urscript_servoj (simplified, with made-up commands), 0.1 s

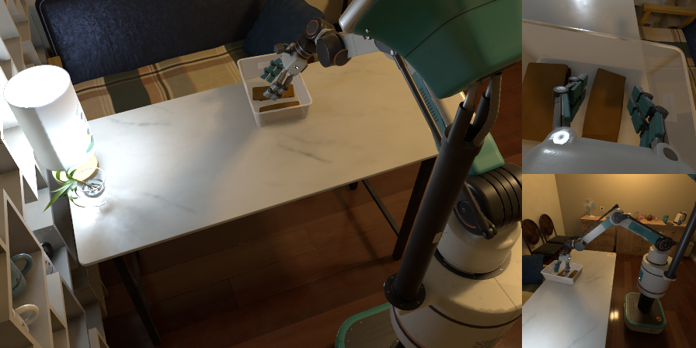R joints -3 66 129 39 80 102, 847 195 789, 14 62 -77, 97 -23 0, 83. Torso joints 52. Camera -417 652 1926, 61 -20 -77, -34 -94 -3
servoj([-0.0481, 1.1490, 2.2559, 0.6756, 1.3932, 1.7866])
rq_move(79)
set_torso([0.052])

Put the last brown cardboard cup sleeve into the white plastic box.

servoj([-0.0478, 1.1020, 2.2213, 0.6755, 1.3934, 1.7862])
